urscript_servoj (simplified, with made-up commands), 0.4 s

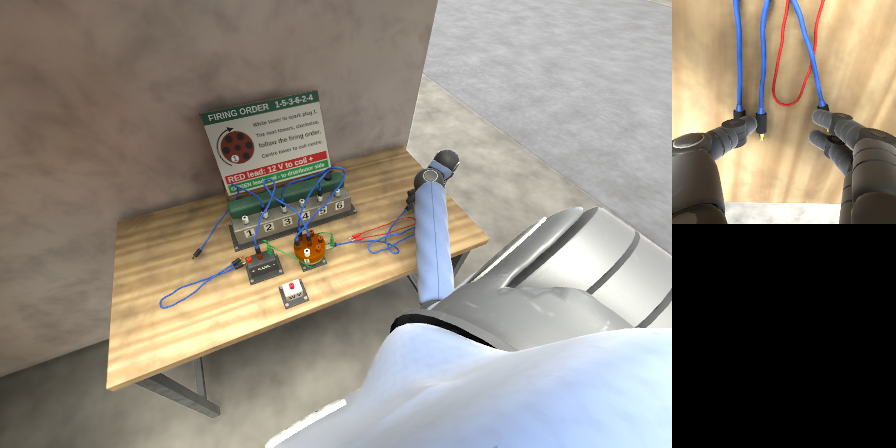R joints 9 17 42 91 37 -108 -71, 522 -800 35, 10 0 -100, 98 -16 10, 70, tips 0 -47 175, 15 46 177, -15 46 177. Torso joints 938. Base. Head -38 50. Camera 116 -57 899, 50 -40 -77, -62 -78 0
servoj([0.1508, 0.3008, 0.7371, 1.5801, 0.6533, -1.8802, -1.2402])
rq_move(137)
set_thumb([0.000, -0.047, 0.175])
set_index([0.015, 0.046, 0.177])
set_middle([-0.015, 0.046, 0.177])
set_torso([0.938])
set_base([0.000, 0.000, 0.0000])
set_head([-0.6688, 0.8689])

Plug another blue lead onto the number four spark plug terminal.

servoj([0.1516, 0.2836, 0.7526, 1.5702, 0.6499, -1.8527, -1.2527])
rq_move(136)
set_base([0.000, 0.000, 0.0001])
